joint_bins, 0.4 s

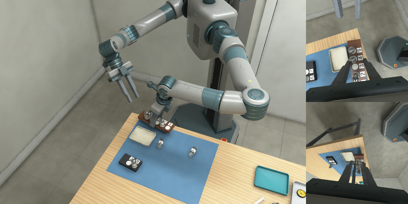R joints 76 -12 -59 65 -94 89 137, 565 289 997, -25 51 -82, -90 -43 0, 33. L joints 92 80 -93 125 -89 74 -7, 484 393 911, 16 -20 -97, -78 -63 0, 54. Torso joints 657. Camera 713 1228 1891, -18 -69 -70, -95 30 -5

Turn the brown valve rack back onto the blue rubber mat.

128 128 128 128 128 128 128 65 125 150 134 108 131 131 117 83 128
